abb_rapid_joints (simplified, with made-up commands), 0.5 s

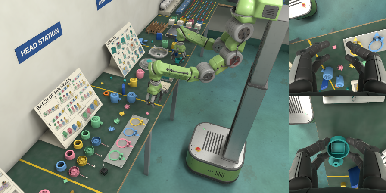R joints 4 9 4 89 134 128 130, 489 -229 51, 0 0 -100, 100 -1 0, 34, tips 19 -24 146, 18 26 146, -18 26 146, -18 -25 146. L joints 35 2 42 66 125 141 -15, 449 454 144, 0 0 -100, 27 96 0, 38, tips 18 27 146, 18 -27 147, -18 -27 146, -18 27 146. Torso joints 787. Base. Camera 71 1605 1197, 27 -72 -64, -93 -38 3
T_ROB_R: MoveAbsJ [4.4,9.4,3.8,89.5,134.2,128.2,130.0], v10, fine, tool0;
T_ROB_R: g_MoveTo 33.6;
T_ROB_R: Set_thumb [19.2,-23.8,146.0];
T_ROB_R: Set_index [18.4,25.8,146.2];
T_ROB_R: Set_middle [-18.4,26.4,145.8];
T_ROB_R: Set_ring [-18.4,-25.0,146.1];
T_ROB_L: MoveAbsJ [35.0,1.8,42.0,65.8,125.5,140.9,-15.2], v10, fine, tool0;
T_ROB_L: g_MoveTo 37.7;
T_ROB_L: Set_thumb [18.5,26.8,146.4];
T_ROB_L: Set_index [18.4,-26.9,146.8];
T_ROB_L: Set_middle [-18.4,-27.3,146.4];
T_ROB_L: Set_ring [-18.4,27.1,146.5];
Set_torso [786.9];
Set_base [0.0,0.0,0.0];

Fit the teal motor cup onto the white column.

T_ROB_R: MoveAbsJ [-1.3,7.9,18.6,90.2,110.2,159.3,110.9], v300, fine, tool0;
T_ROB_R: g_MoveTo 18.1;
T_ROB_R: Set_thumb [18.2,3.3,134.0];
T_ROB_R: Set_index [18.4,-13.7,127.1];
T_ROB_R: Set_middle [-18.4,-11.6,127.8];
T_ROB_R: Set_ring [-18.4,12.5,128.0];
T_ROB_L: MoveAbsJ [35.0,1.8,41.9,65.7,125.5,140.8,-15.2], v10, fine, tool0;
T_ROB_L: g_MoveTo 37.9;
T_ROB_L: Set_thumb [18.5,27.2,146.3];
T_ROB_L: Set_index [18.4,-27.1,146.0];
T_ROB_L: Set_middle [-18.4,-28.0,146.3];
T_ROB_L: Set_ring [-18.4,26.9,146.5];
Set_base [0.2,0.1,0.0];
